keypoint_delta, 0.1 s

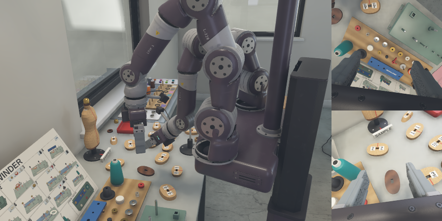R -83 601 1028, -64 64 43, 57 2 82, 70. L -96 456 793, 0 100 0, 16 0 -99, 94. Base. Camera 756, -1 41 91, 100 3 0

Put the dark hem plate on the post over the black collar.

R500520501 L500520500500501499500500499 B500500500
